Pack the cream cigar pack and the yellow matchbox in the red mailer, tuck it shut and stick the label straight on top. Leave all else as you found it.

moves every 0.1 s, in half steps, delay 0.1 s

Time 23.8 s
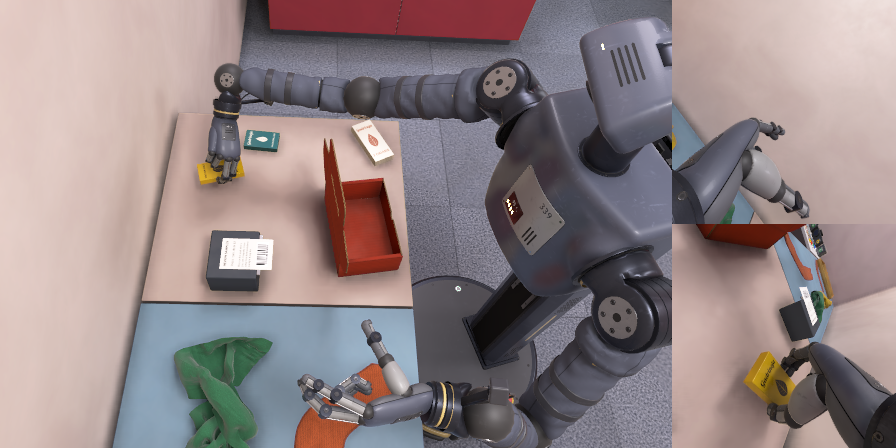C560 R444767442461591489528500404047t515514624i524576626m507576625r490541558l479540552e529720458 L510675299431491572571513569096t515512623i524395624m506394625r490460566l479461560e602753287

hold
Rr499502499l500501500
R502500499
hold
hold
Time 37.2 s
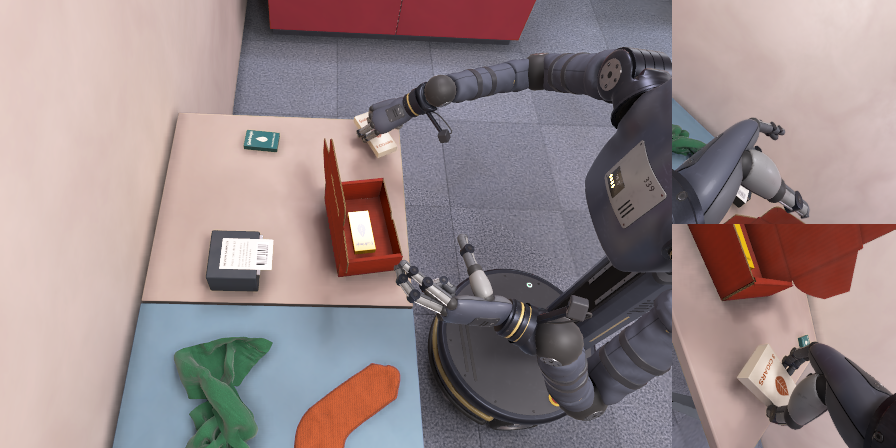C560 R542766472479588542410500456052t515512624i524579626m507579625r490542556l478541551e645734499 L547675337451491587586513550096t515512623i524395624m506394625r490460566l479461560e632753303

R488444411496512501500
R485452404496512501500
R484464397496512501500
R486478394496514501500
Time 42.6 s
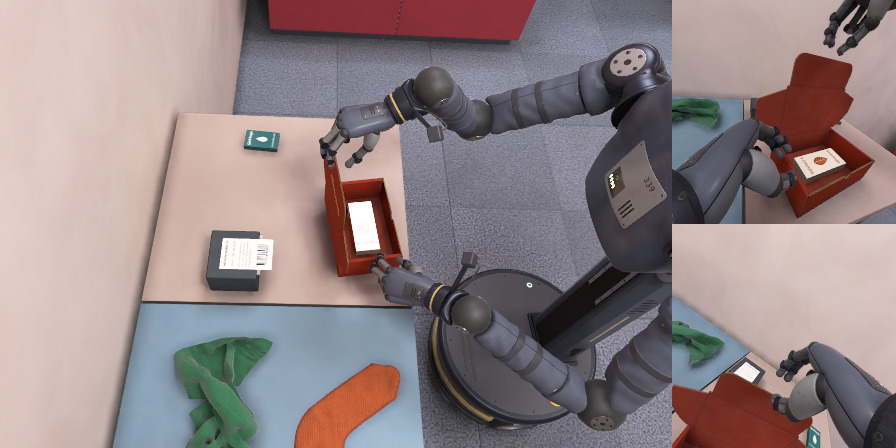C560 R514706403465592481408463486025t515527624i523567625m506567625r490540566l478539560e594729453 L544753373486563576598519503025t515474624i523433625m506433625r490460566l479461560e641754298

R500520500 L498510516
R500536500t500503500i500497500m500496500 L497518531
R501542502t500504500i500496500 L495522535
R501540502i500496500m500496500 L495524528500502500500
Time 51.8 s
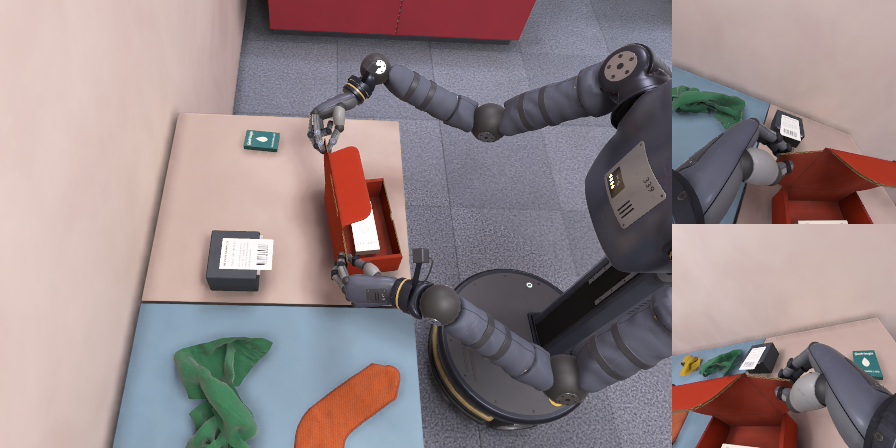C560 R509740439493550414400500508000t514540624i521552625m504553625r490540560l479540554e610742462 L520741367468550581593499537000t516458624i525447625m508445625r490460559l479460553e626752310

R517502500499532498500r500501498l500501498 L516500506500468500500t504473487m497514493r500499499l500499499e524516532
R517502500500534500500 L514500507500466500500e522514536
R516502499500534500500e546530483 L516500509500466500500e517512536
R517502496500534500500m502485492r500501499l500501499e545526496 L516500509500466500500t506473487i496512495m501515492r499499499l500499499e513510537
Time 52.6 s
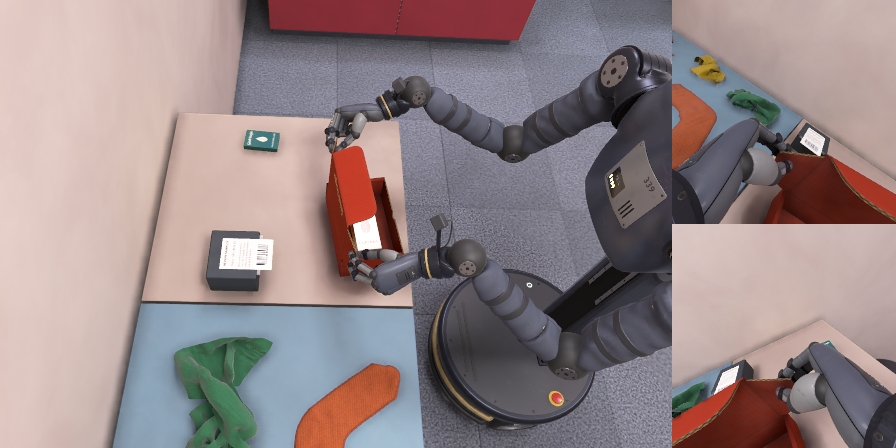C560 R514740438454550427415500553000t512540623i521551625m501554626r490541556l478542551e628754456 L525740369434550556565500576000t514457624i524447625m507443626r490458556l478458551e632757323

R518502483499532498500e527514465 L511500519500468500500e485494535
R520500479500532500500e524514457 L513500523500468500500e479490536
R519500478500530500500e521512459 L512500525500470500500t508475488e475488531
R516500477500524500500e515508473 L510500525499476498500e472486523
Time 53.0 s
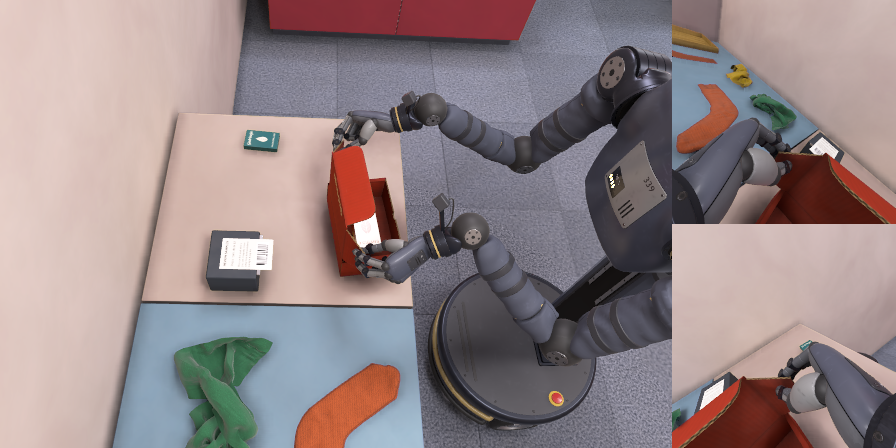C560 R517740437437550440431500572000t513541623i521552625m509554626r490543556l478542551e635757449 L527740372422550539545500589000t513457624i523447625m504444626r490457556l478458551e630756330

R511500481500516500500e509504484 L506500520499484498500e476488514
Li497515493m502514492
L499502506502500499500
hold
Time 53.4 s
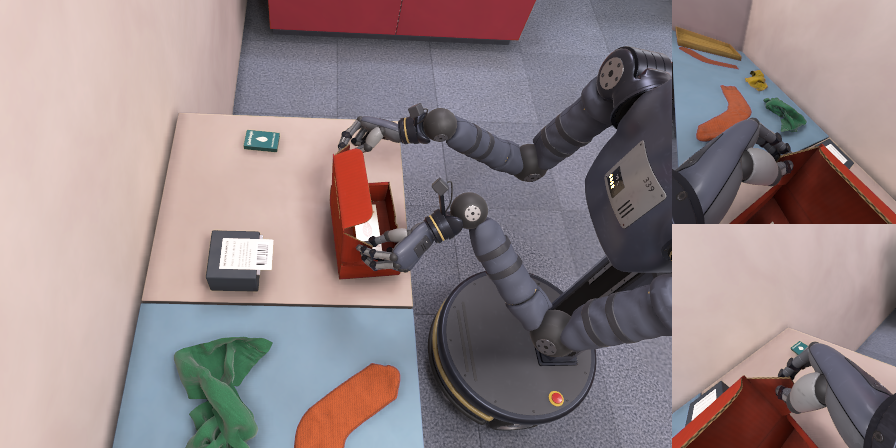C560 R520740435430550449441499581000t513541623i521552625m509554626r490543556l478542551e637759445 L529740374418550528532501595000t515458624i523446626m505446624r490457556l478458551e626754333

Rt505523490m496483490
hold
R503502491499500498500t505519492i500489496m497486491 L503500508t504478490i498512495m496511495
R511502478499502498500t505515495i501492497m498488493e506502498 L511504519500498500500t503482493i499510496m496509496e488494501
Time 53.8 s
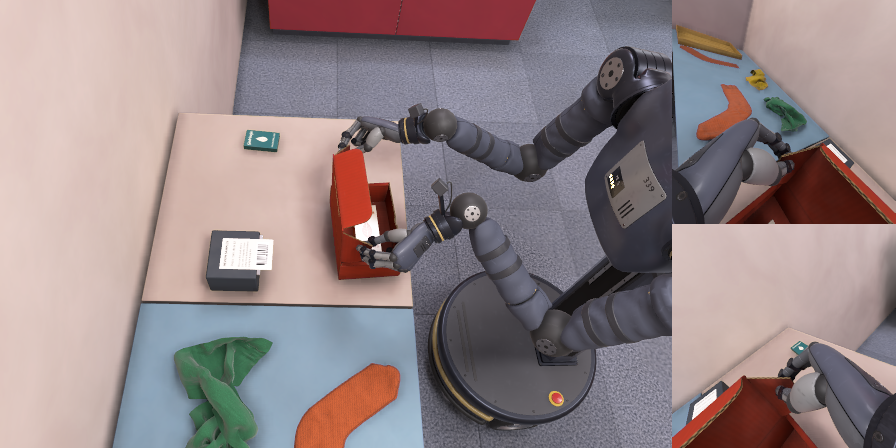C560 R520740435430550449441500581000t513541623i521552625m507553626r490543556l478542551e637759445 L529740374418550528532500595000t516458624i523446625m509446624r490457556l478458551e626754334

R520506465500504500500t505511496i501493498m500490494e515504504 L517508529500496500500t503486495i499508497m497507497e482492498
R525512462t505510497i499495498m502492496e521504510 L520512533499498503500t502488495m499506497e483492492
R528516467497500502500t503509497e527504515 L523518530501500504500t501488496i498508497m500504498e492496491
R532522476495500503500t501508498i498494498m499494497e537504526 L527528525502502503500t500490496e509506492
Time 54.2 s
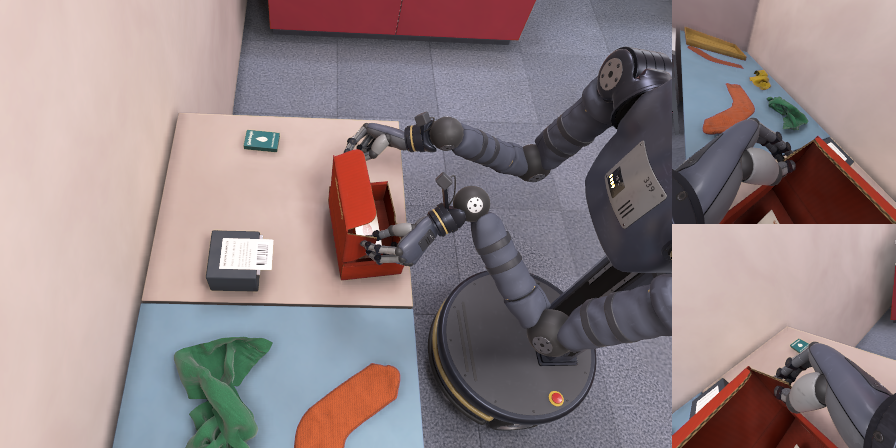C560 R523740430428549451443499582000t515539624i525554626m506552625r490543556l478542551e640759446 L532741378416548525529500596000t518459625i524443626m506446625r490457556l478458551e624753333

R535532481496498505500m500495497e545504535 L531536520502504503500t499491497i498509497m499505498
R535540488494496506500t499507498m500494497e551500540 L530542516502504506500
R533544492492496506500e554500533 L526544514503504508500t498492497i498510497m499505498
R529548493492496506500t499506498e556500518 L521546510503506508500
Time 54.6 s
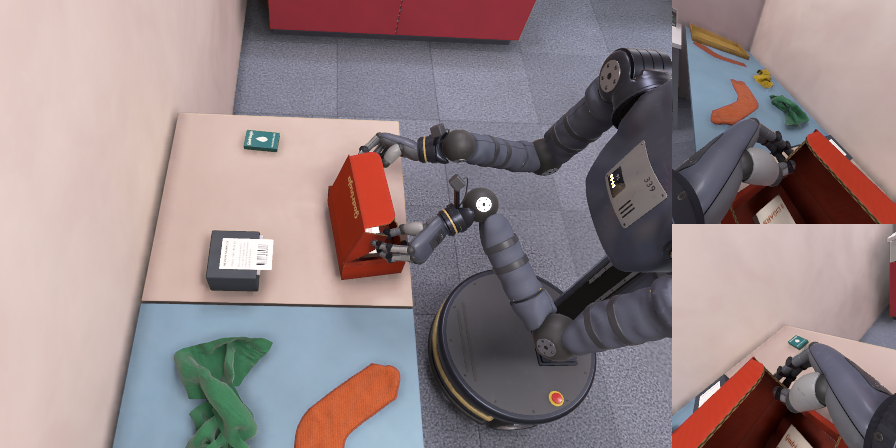C560 R531745428425544451445499583003t516538624i525558627m506555626r490543556l478542551e650760452 L539746381413543525528500596002t518460625i525441627m506444625r490457556l478458551e628754331

R524548496493496507500e552500506 L517544503502504506500
R517546503 L515538497502504503500t499492498
R510536508498496501500 L511530495m500503499
R505522504m499494497 L503518498
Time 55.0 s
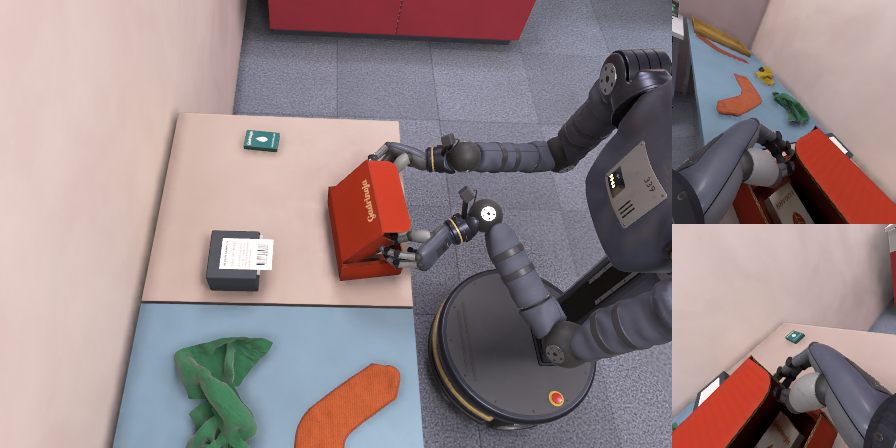C560 R536753429423538449444499583003t516538624i525557627m506554625r490543556l478542551e660760454 L543754381411537526528500596002t516460624i525441627m506445625r490457556l478458551e633757328

R502512499499498498500 Lt502491497m500503499
R499508498t500507498l500500501 Lr500500501
hold
R500500500500500500500
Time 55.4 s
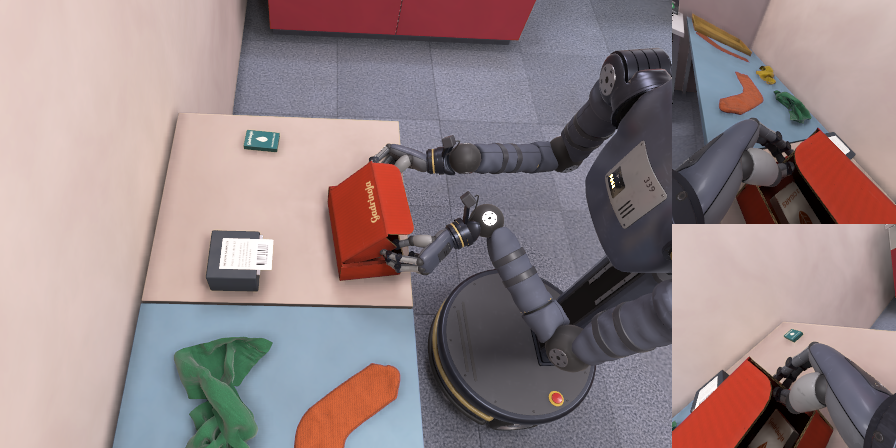C560 R537755429423537448444499583002t516537624i525556627m506554625r490543556l478542551e662760454 L544756381411537527529500596002t515460625i525442627m506445625r490457556l478458551e634757327

hold
hold
R499502498i498491497m500496498
R500500500500500500500
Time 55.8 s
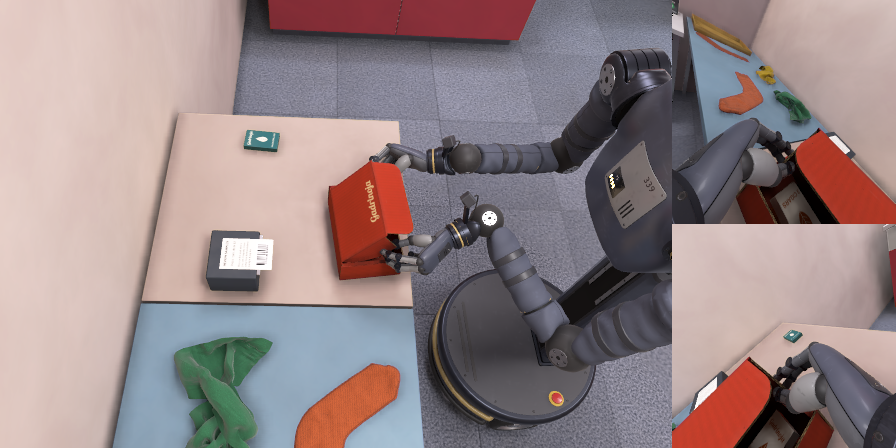C560 R537755430422537449444499583002t516537624i525556627m505553625r490543556l478542551e663760453 L544756381411537527529500596002t516460625i525442627m506445625r490457556l478458551e634757327

hold
hold
hold
Rt499506499i498493498m500497499
R501504497499496498500t500502499i499497499m500499499 Li497510496
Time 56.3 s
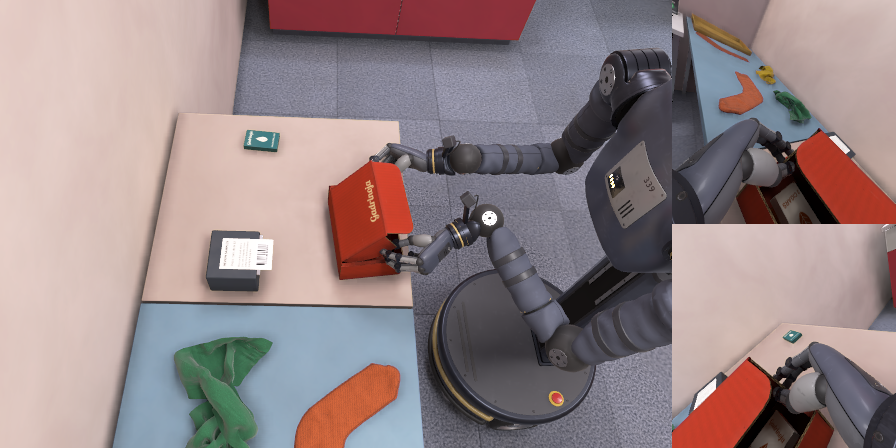C560 R537755430422537449445499584002t516537624i525556627m506553625r490543556l478542551e663760453 L544756381411537527529500596001t516460624i525442627m506445625r490457556l478458551e634757327

R499508496t500499500i500501500m500501500
R499508496501496497500t500498500i500502500m500502500
Rt500497500i500503500m500503500
Rt500496500i499503499m500504500
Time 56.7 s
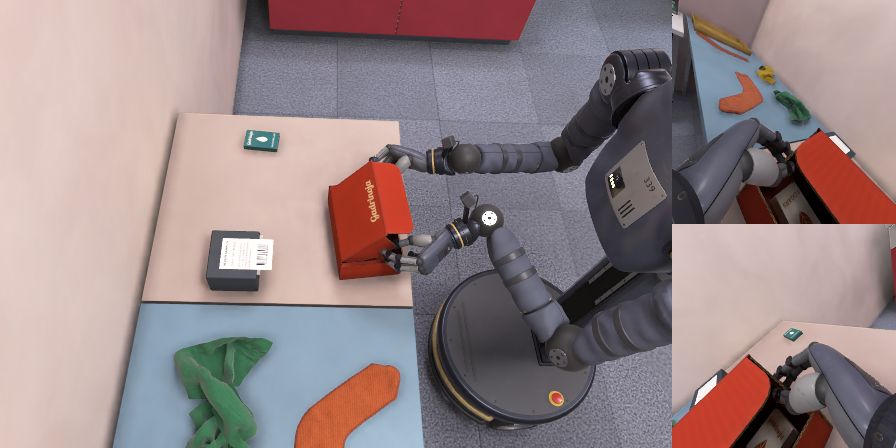C560 R537756429424538448443500582007t516535625i526559627m506555625r490543556l478542551e662760454 L544756381411537527529500596001t516460625i524443626m506445625r490457556l478458551e634757327

Rt500492500i499511499m500510500r500500503l500500502
Rt499494500i499510498m500511500r500499504l501498505
Ri498507498m501510500r500498507l500499503 Lt499492497i498510497r500500499
Ri499500499m501505500r500499504l501498505
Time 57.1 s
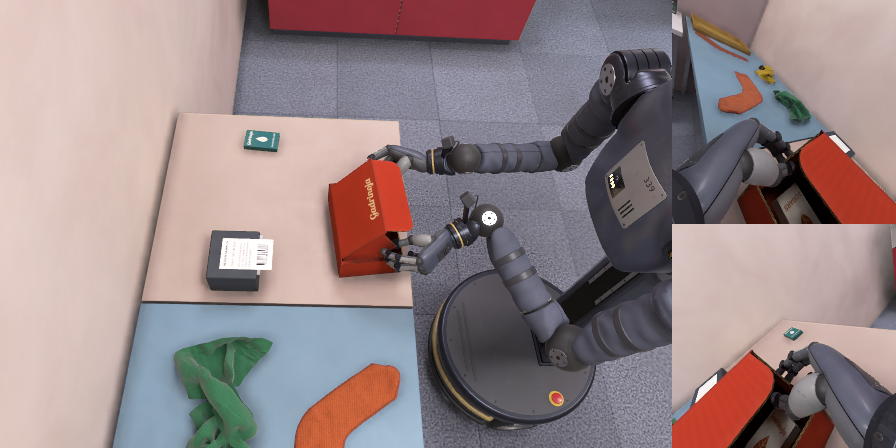C560 R537756429424538447443500582024t515528625i525569626m506566625r490542559l478540554e662760455 L544756381411537527529500596000t517460624i524444626m506445625r490457556l478458551e634757327

Ri499497500m500499500r500500503l501499504
Ri500496501r500500502l501499503
Ri500497500m500497500r500500502l500500502
Rl500500501
R502500499t500496500i500502500m500503501r500499501
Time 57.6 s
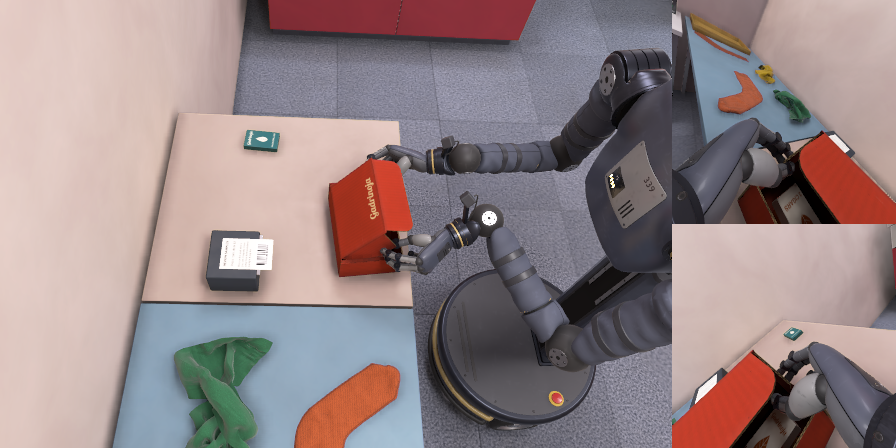C560 R537756429424538447443500582024t515528625i524567626m506566625r490541564l478539559e662760455 L544756381411537527529500596000t516460624i523444626m506446625r490457556l478458551e634757327

R521498503t500488500i500512500m500512501r500499501 L500502500
R543496507t500481500i500521499m500519500
R555492513500498500500t500485500r500499501
R551486518503496498500i500508500e544484543
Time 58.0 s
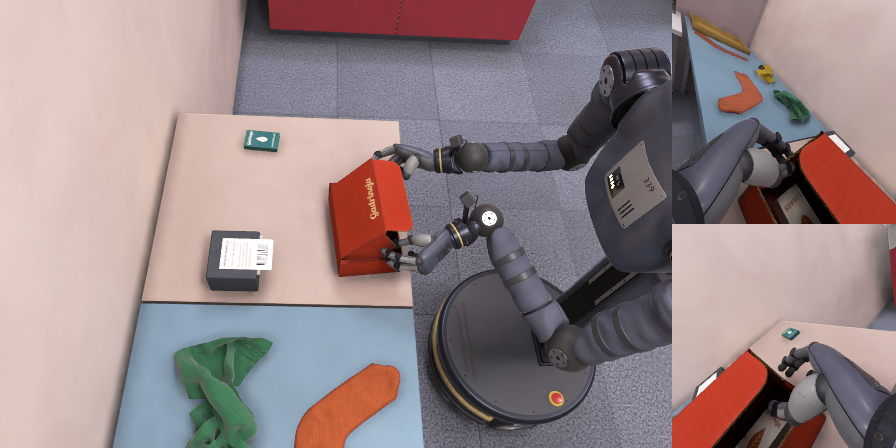C560 R543755430424538447443500582052t515514625i524582625m506580626r490541565l478539559e667759455 L544756381411537527529500596000t516461624i523445626m506446625r490457556l478458551e634757327

R532468536511488495500m500502500 Lt498491497i499508497
R511452553516480492500i500498501
R500444550519476489500
R496444534524474489500i500499500
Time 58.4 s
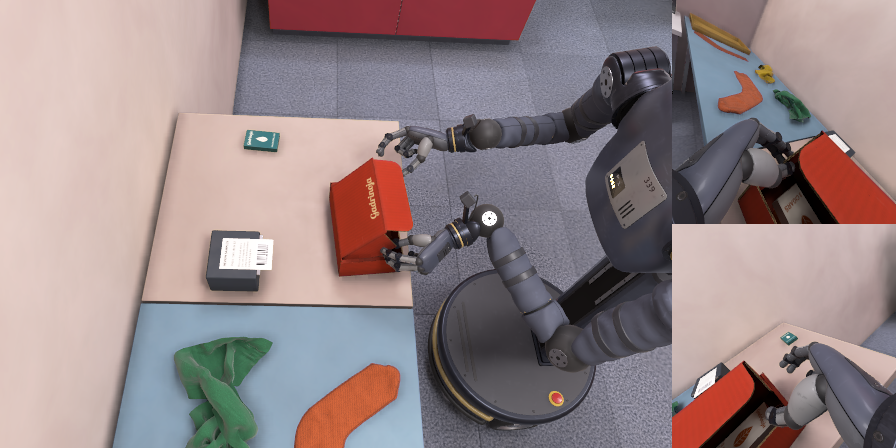C560 R549748438432546443435496576061t515509625i524586626m506585625r490540566l478539559e670753473 L544756381411537527530500596000t516461624i524445626m506446625r490457556l478458551e634757327

R490448507524474489500
R484454484523474487500e423436579
R484458472523472487500e418440561
R484460472524472489500e421446544
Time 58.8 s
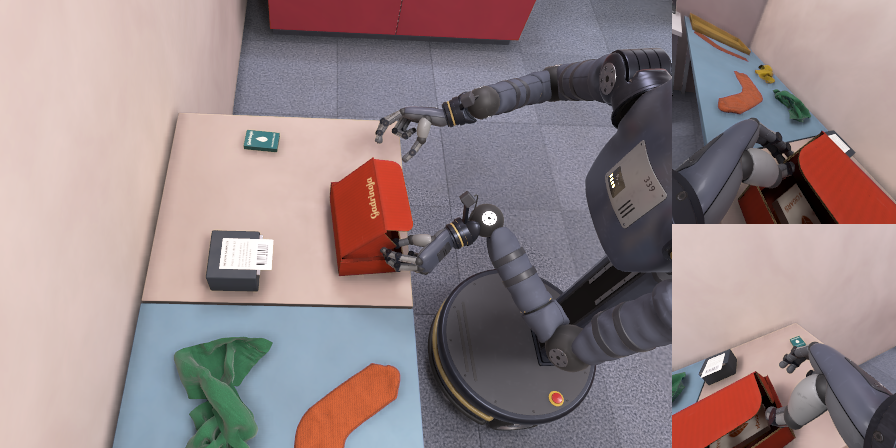C560 R547738439448562441421491560061t515509625i524585626m506585625r490540566l478539559e657739495 L544756381411538527530500596000t516461624i524445626m506446625r490457556l478458551e634757327

R485462471522474490500e422452531
R485462471522474490500e423456518
R484462470523474487500
R485464467523474487500
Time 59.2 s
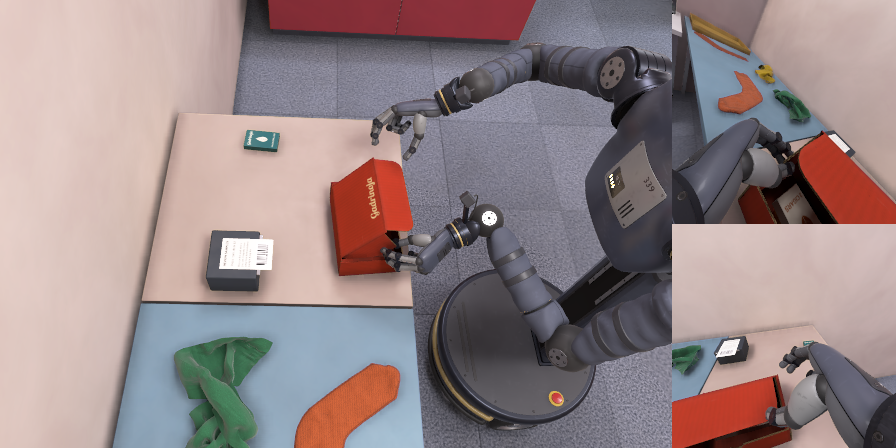C560 R545730433465575444410489541061t515509625i524585626m506585625r490540566l478539559e640728502 L544756381411538527530500596000t516461624i524445626m506446625r490457556l478458551e634757327

R487474456522474490500
R488484443522472490500
R487496431524474489500
R489504423524474489500
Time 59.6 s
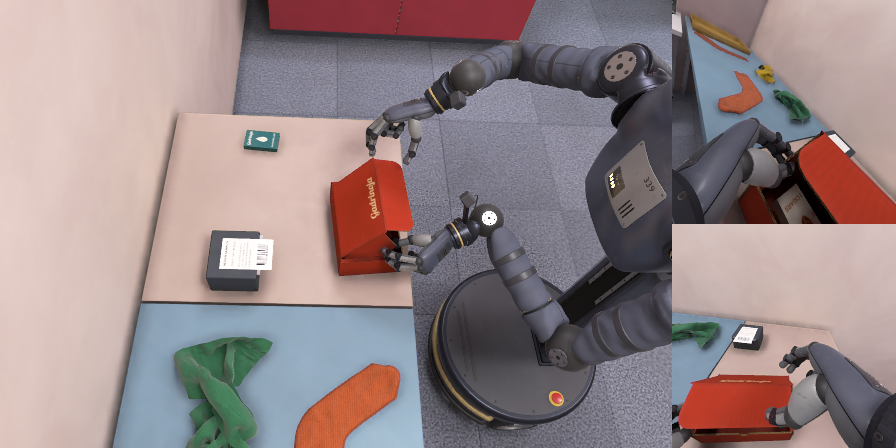C560 R543726423483586453403492521061t515509625i524585626m506585625r490540566l478539559e623724498 L544756381411538527529500596000t516461624i524445626m506446625r490457556l478458551e634757327

R490510417521474488500
R491512415521474488500
R491514415522474490500
R491514419522476490500
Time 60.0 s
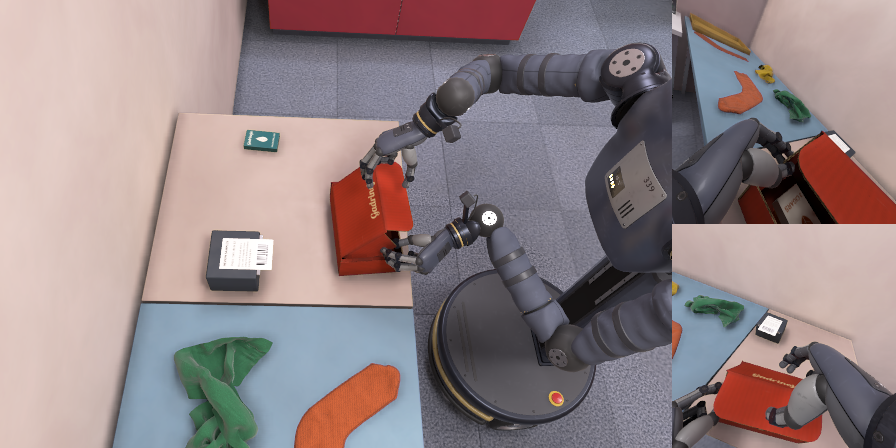C560 R541729405499594466400499501061t515509625i524585626m506585625r490540566l478539559e605723484 L544756381411538527529500596000t516461624i524445626m506446625r490457556l478458551e634757327

R494510434518482490500 Lt497491497m500501499
R496506452513486494500
R498504475506492498500
hold
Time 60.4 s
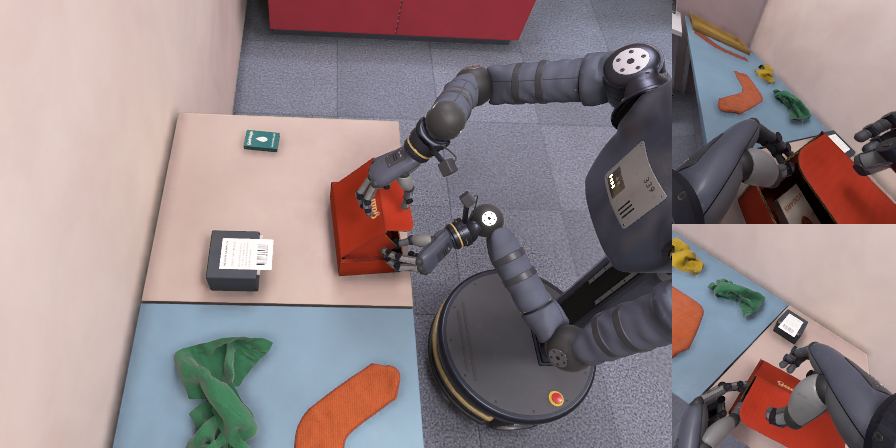C560 R540731393509597479401506488061t515509625i524585626m506585625r490540566l478539559e594720471 L544756381411538527530500596000t515461624i524445626m506446625r490457556l478458551e634757327

hold
hold
R500500500
R501504502501500497500t500502500m500499500 Lt499484495i497511496m500504498r500500501l501501501
R502512506500502490500t501506500i500497500m500497500r500500499l501500499 Lt501475490i496515494m500508496
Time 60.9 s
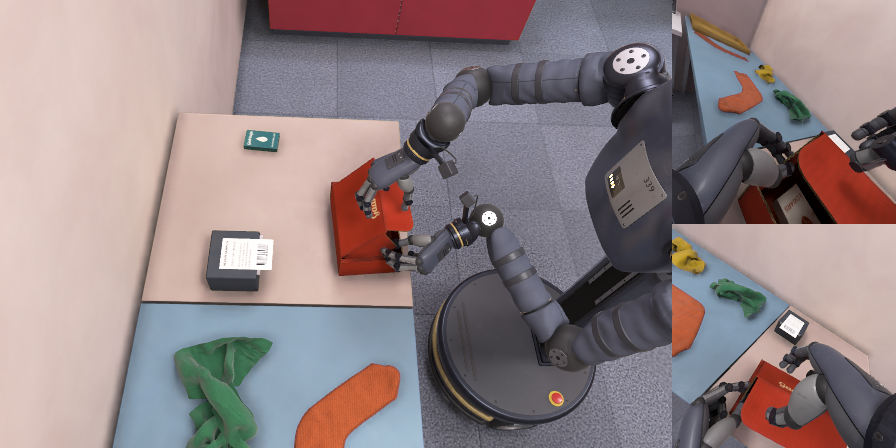C560 R540731393508597478401506488061t515509625i524585626m506585625r490540566l478539559e594720470 L544756381411538527530500596000t515461624i524445626m506446625r490457556l478458551e634757327

R501518509501504487500t500501500i500499500m500499500r500501500l501500500 Lt501471487i496517492m500510495
R502524511502504484500t500506500i500496500m500496500r500501499l501500499 Lr500500499
R501526509502504484500t500498500i500501500m500501500r500500501l500500501 Lt500484494i498509496m499505497r500500499
R500528507i500501500 Lt500499500i499500500m499500500r500500499
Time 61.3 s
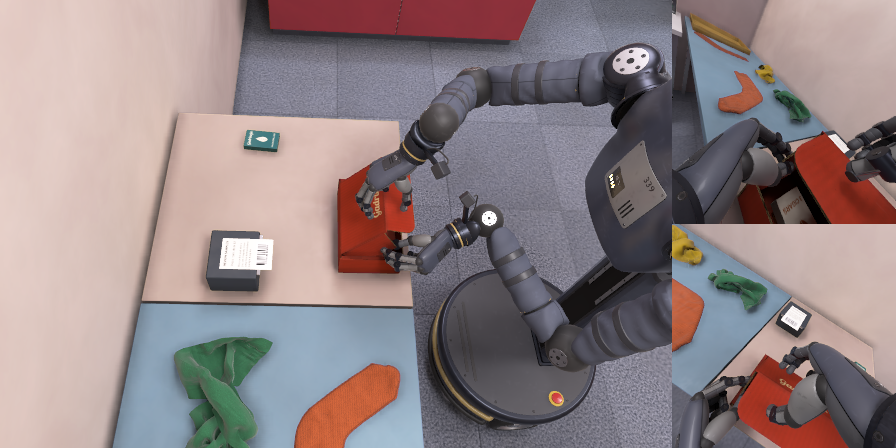C560 R541735395516596479402514490056t515512625i524583626m506583625r490540566l479539559e594721470 L544756381411538527529500596000t515459624i524446625m507447624r490457557l479459552e634757327

R501524502501500497500 Lt500502500i499498500m499498500r500500501
Lt500503500i500497500m500497500
Rt500499500 L501500502t500503500i500496500m500496500
R500500500 Lt500508499i499493500m500493500r500501501l500501501
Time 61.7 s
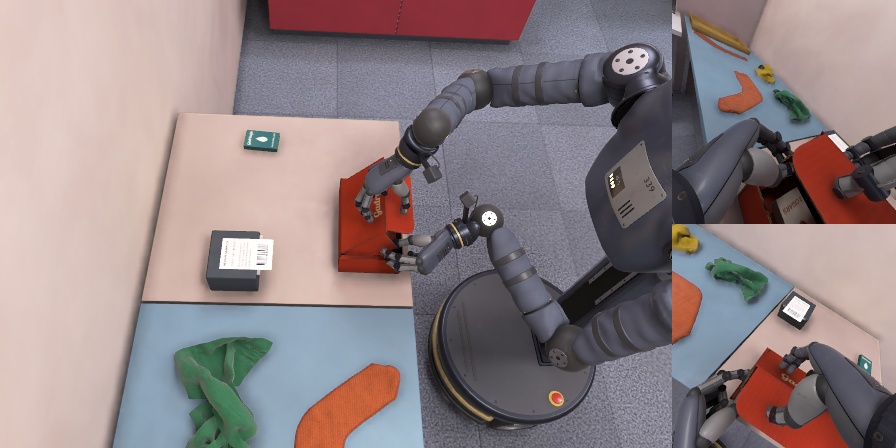C560 R541739395520596479402519491058t515511625i524584626m506584625r490540566l479539560e595722470 L544756381412538528530500595002t515462625i524444626m506445624r490458557l479459552e634757327

L511498502t500509500i500492500m500492501r500500503l501502503
L534498504r500500504l500501505
L553496500m500496501r500501504l500501504
L558494492r500501502
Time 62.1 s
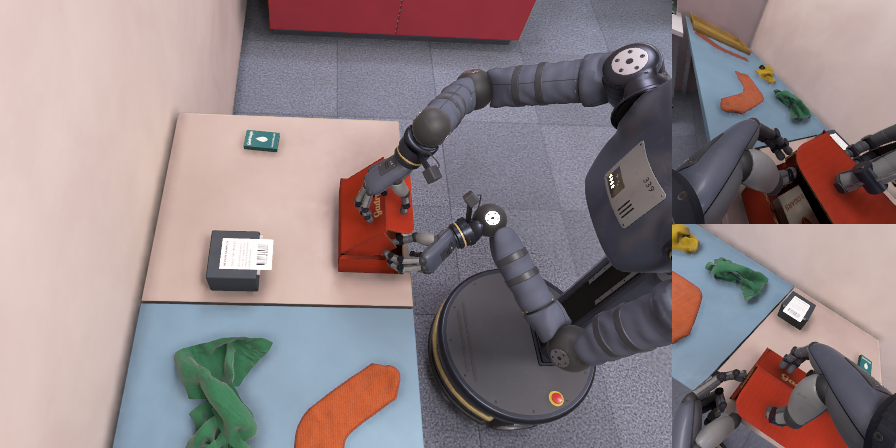C560 R541739395520596479402519491059t515510625i524584626m506584625r490540566l479539560e595722470 L547756382412538528530500595019t515470625i523436625m506437625r490458560l479461555e636758327

L550492471r500500502l500500502e530506465
L536488439r500500502e526502439
Rt499500499 L518488427498504497500t500506500i500494500m500494500l501500502e520496426
L500492442492512491500t500515500i500485500m500485500r500500502e506490433
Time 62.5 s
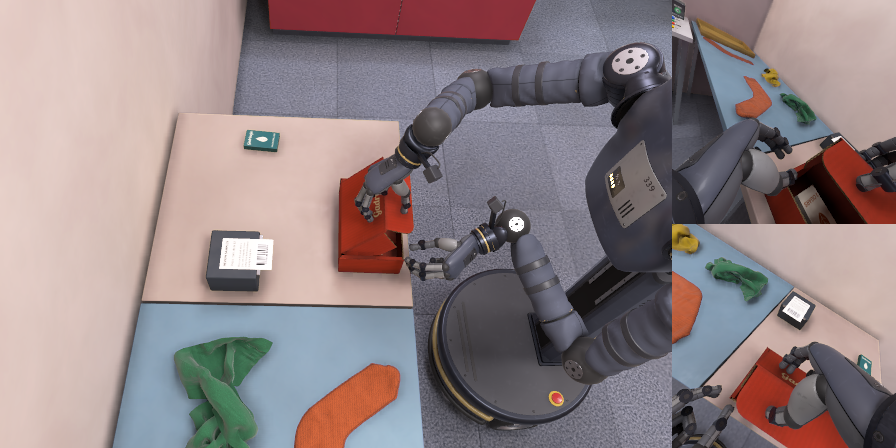C560 R541739396520596479402519491059t516510625i524584626m506584625r490540566l479539560e595722470 L558754375412538528530500595022t515472625i524435626m506435625r490459563l478461558e643759319

L485498467488520486500t500522500i500478500m500478500r500500502l501500501e489488445
L474502484486524483500t500523500i500478500m500478500r500501501l500500501e479486454
L473502492487528480500r500501501e470482460
L471504493485528478500t500508499
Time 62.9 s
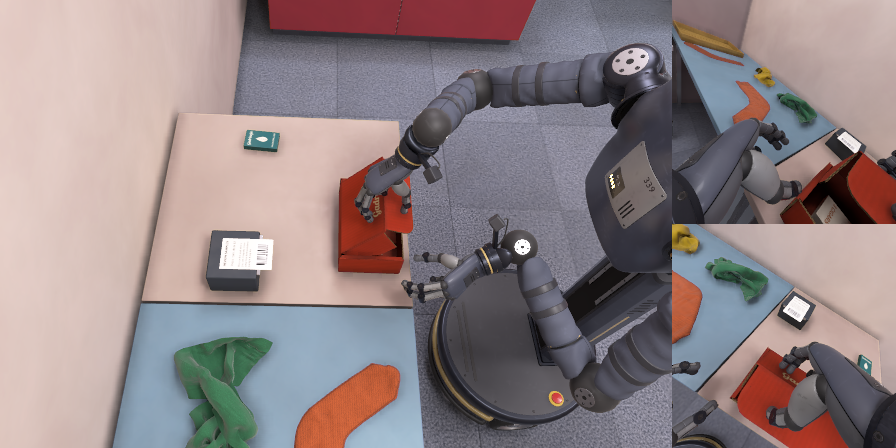C560 R541739395520596479402519491059t515510624i524584626m506584625r490540566l479539560e595722470 L556754367420548536542504590063t515492625i524413626m506414626r490459565l479461559e642757306

Rt500501501 L470506491485528478500
L469504490487528480500
L470504491489530481500
L468506492489532481500
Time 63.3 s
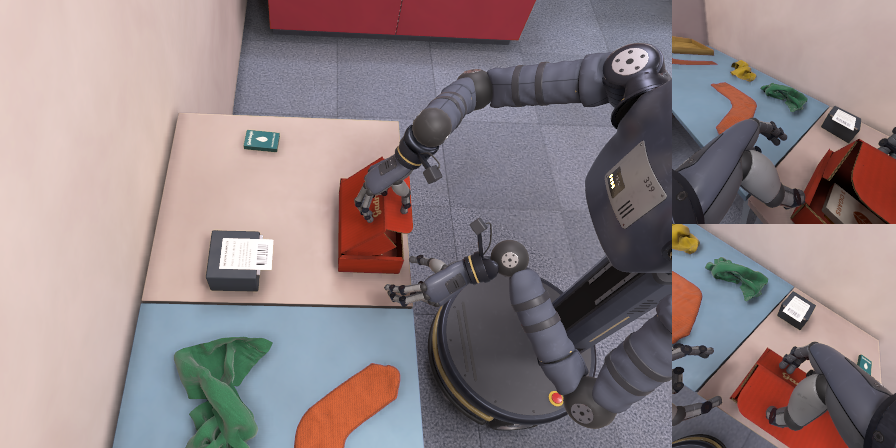C560 R541739395520596479402519491059t515510624i524584626m506584625r490540566l479539560e595722470 L550756365437564545561505579078t515500624i524407626m506407626r490460566l479461560e635752298

L467506491490532482500e461462456
L466508489490532485500
L464508490490534490500
L464510490494536494500
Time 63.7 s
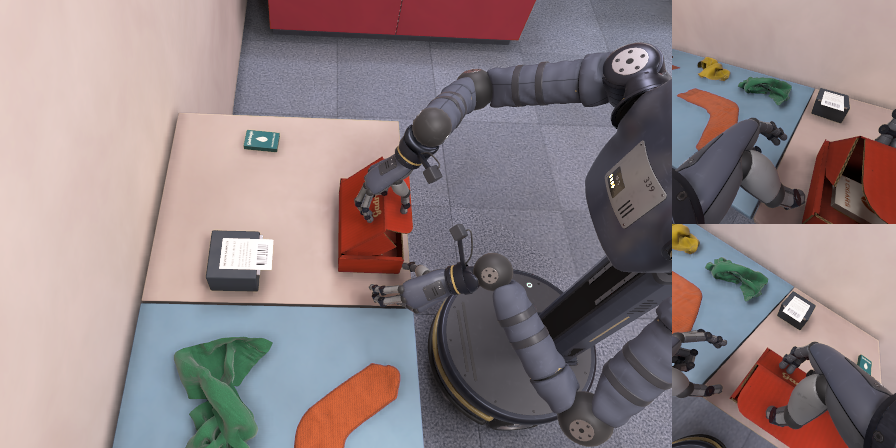C560 R541739395520596479402519491059t515510625i524584626m506584625r490540566l479539560e595722470 L544757364458574552579501562078t515500624i524407626m506407626r490460566l479461560e627745290

L464510490494538499500
L464510490495538503500
L466510492496536508500
L466512492494536509500
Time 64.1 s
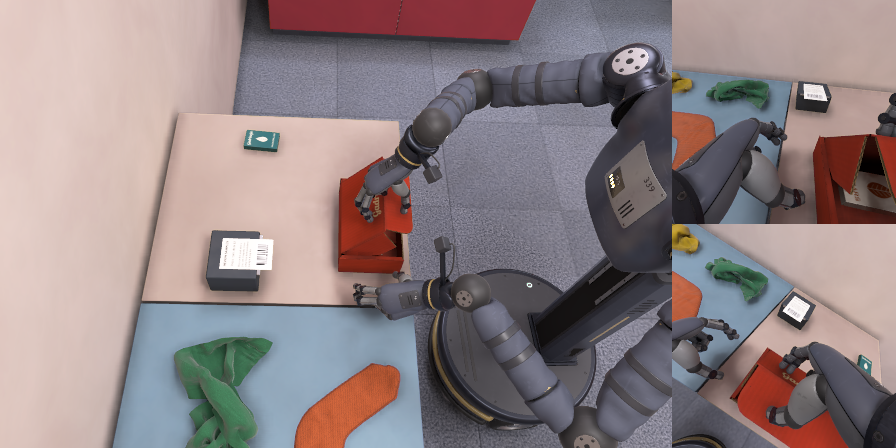C560 R541739395520596479402519491059t515510625i524584626m506584625r490540566l479539560e595722470 L536760362474578558593503538078t515500624i524407626m506407626r490460566l479461560e622737282

L466512496491536508500e470458477
L465512502491536508500e463456484
L467514508490534507500
L471514515488534503500
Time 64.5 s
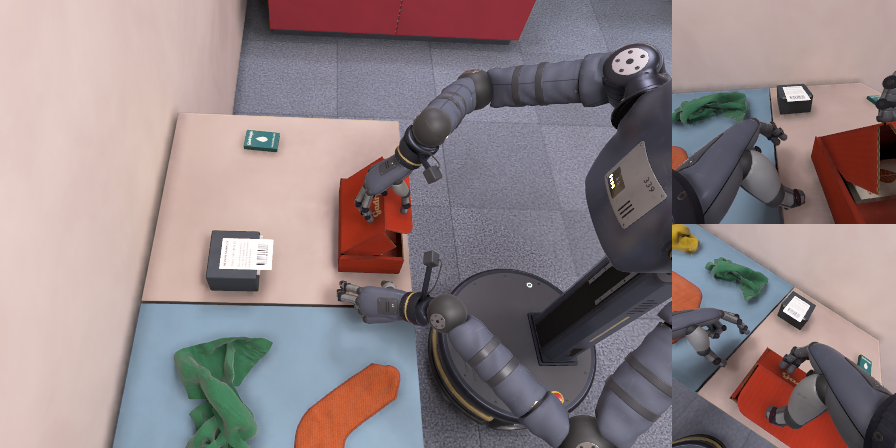C560 R541739395520596479402519491059t515510625i524584626m506584625r490540566l479539560e595722470 L529762362485579559599510511078t515500624i524407626m506407626r490460566l479461560e616728277

R501502502499500503500t500499500i500501500m500501500 L477514523487534499500
R504506502500500510500 L481512525486532497500
R506508501500500517500t500498499e516508520 L485510527485530496500
R510510500497500524500e523512523 L488508525487526495500
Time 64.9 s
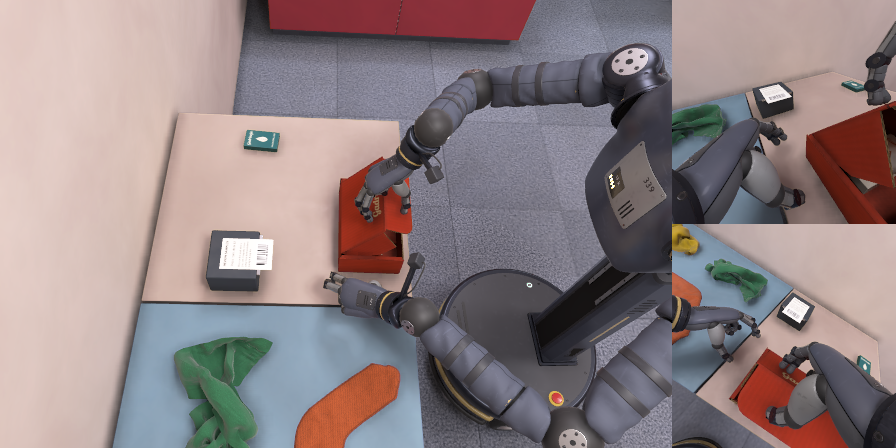C560 R541740396517596479402516491060t515509625i524584626m506584625r490540566l479539560e596723471 L524766366499585553598511485078t515500624i524407626m506407626r490460566l479461560e606720280

R510510500497500524500e526516524 L494508526489522495500
R508508502498500518500 L502510528493516497500
R507508500498500516500t500502501 L507512532494510499500
R507512500498500518500t500510501i500497500m500496500r500500499l500500499 L511512534497506499500
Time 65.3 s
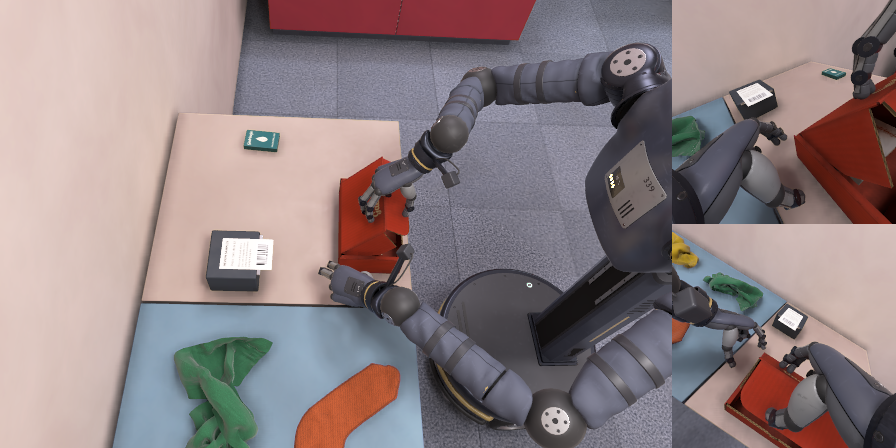C560 R542741396502597478400500491062t515508624i524585626m506585625r490540566l479539560e600725476 L523768371510588546595506469078t515500624i524407626m506407626r490460566l479461560e599715286

R507514500497500521500t500510500r500500497l500500498 L511508527
R506512501497500521500t500508500i500496500 L509504513
R503512501497500521500i499495499m500495499l501501498
R502512499497500524500t500505500i499495500m500494499r500501498
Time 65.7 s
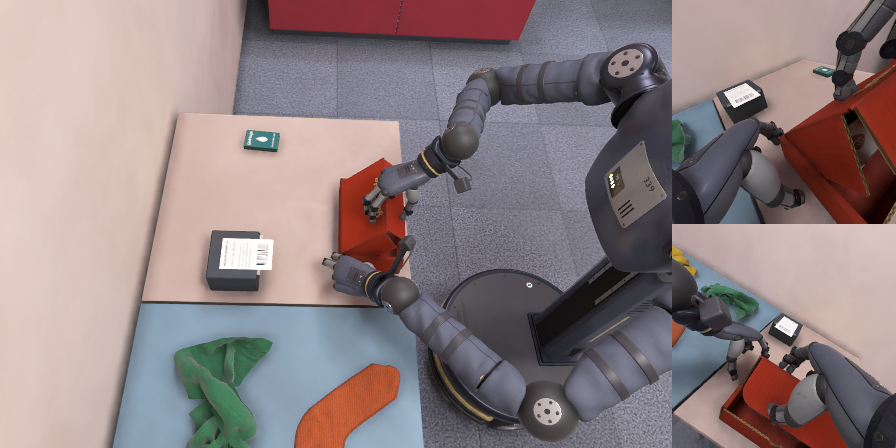C560 R543743396488596476402485491054t515514624i524583626m507584625r490540564l478539558e606729479 L525770377511589544594505466078t515500624i524407626m506407626r490460566l479461560e597717289

R500512500497500524500i500495499m500494499
R498512501497500521500t500506499i500496500l500500499
R497512499498502518500t500507499
R496512501498502518500t500507499i500497500m500497500 L500502500
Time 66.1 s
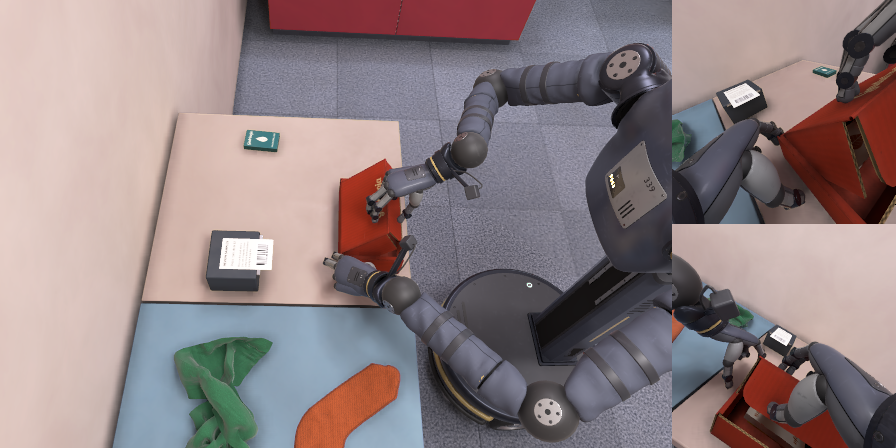C560 R543745396472592475406468491048t515515624i524578625m507578625r490541562l479540557e611732481 L526770377511589544594505466078t515500624i524407626m506407626r490460566l479461560e597717289

R496512501498500518500t499507499 L503502501
R496512501497500517500t500507500i500498500m500497500 L506502501
R496510501497500514500t500507500i500498500 L506500501i500503500
R496512501497500514500i500498500m500498500 L506502501
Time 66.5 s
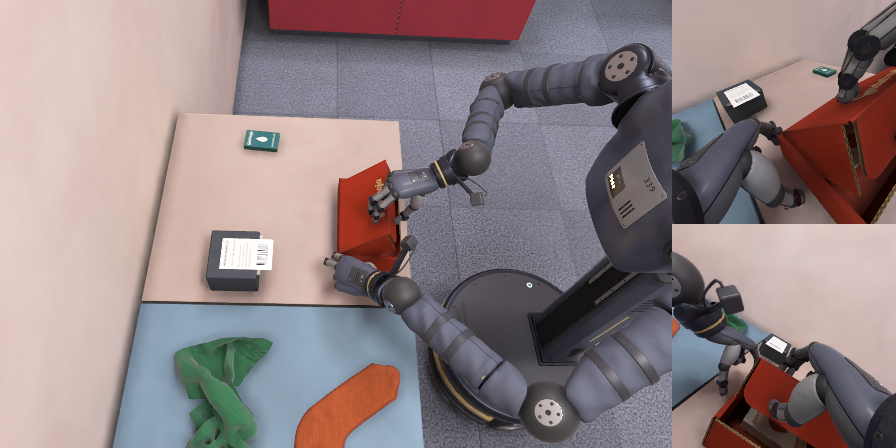C560 R542746395459587474411456492041t515519624i524575625m506575625r490541561l479540556e616736482 L526770377511589544594506466079t515500624i523404625m506407626r490460566l479461560e598717288

R494512499497500514500t500507499i500498500m500498500e517508503 L506502501i501506500
R494510499498500511500t500507499i500498500m500497500 L507500503
Rt500499500i500500501m500501501r500500503l500500502 Li501508501
Rt500499500i500501500
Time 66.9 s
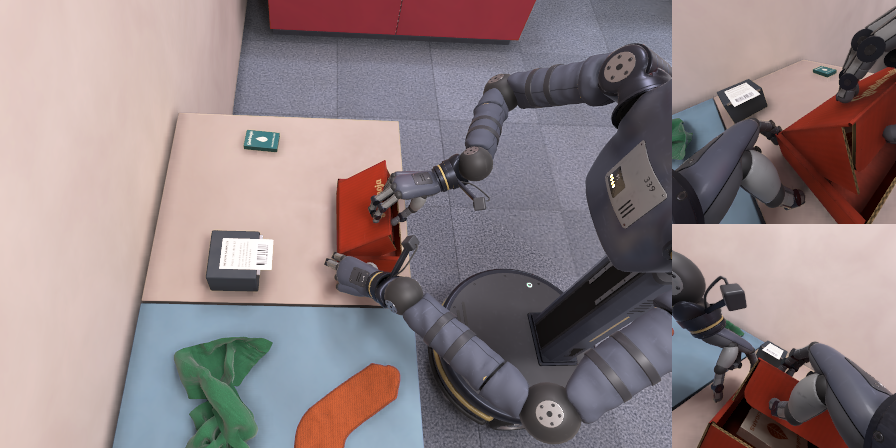C560 R542746395451583473416447492037t515521624i523573625m506572624r490541561l479540556e619737483 L527770376511589544594505467081t515500624i523402624m506406625r490460566l479461560e598717288

R500500500500500500500r500500504 L500500500500500500500i501509502
Rr500500505l500500502 Li501510502
R497502499r500500505 Li501509501
Rr500499505 Li501508501
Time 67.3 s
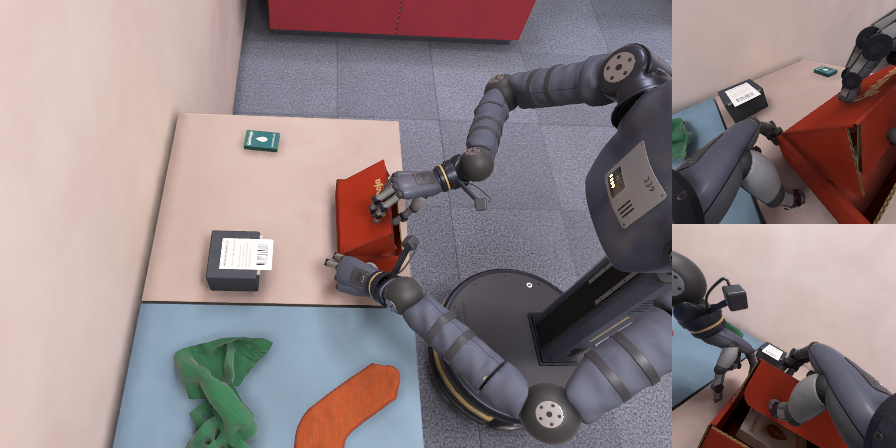C560 R542746396450582473416446492040t515519624i523574625m506574625r490541565l478540558e620737483 L526769376510589544594505467078t515500624i524406625m506407626r490460566l479461560e598717288

Rl501499501 L501502502
hold
R496508498500500500500t500500501i500496500m500496500r499500500
R502518499499504506500t500505499i500499500m500497499r500500498l500500499
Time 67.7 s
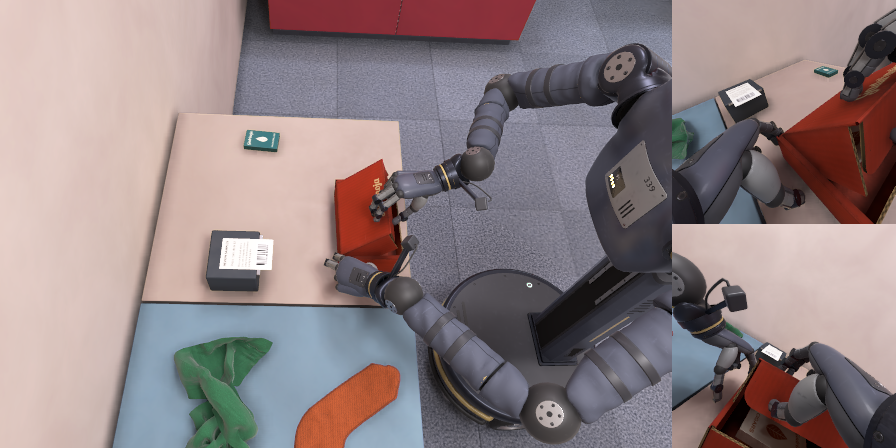C560 R542745396450582473416446492040t515519624i523574625m506574625r490540568l479539560e620737483 L526769376510589544594506467078t515500624i524407626m506407626r490460566l479461560e598717288

R507530500498506511500t500508499i500498500m500497499r500500497l500500498
R508534502496508512500t500510499i500498500m500497499r500500497l500500498
R508534502496506512500r500500497l500501498 Li500506500
R507530503497504514500r500501498l500501498
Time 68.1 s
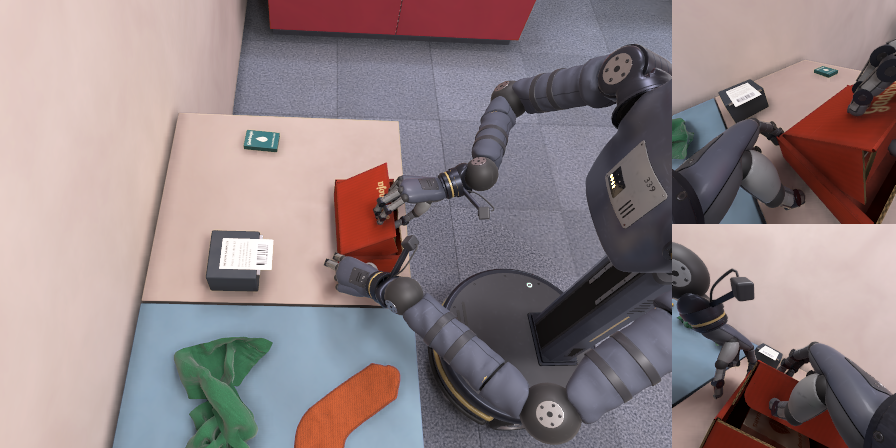C560 R544750396442578475420440496034t515521624i523571625m507571625r490540564l479539558e625741482 L526769376510589544594506467078t515500624i524407626m506407626r490460566l479461560e598717288

R508526502499502513500t500504499l500500499
R511528502498500508500t500501500m500499500r500500501l500499501 Li501505501
R514528500t500498500i500502500m500501500
R510520500500502493500t500497500i500503500m500502500
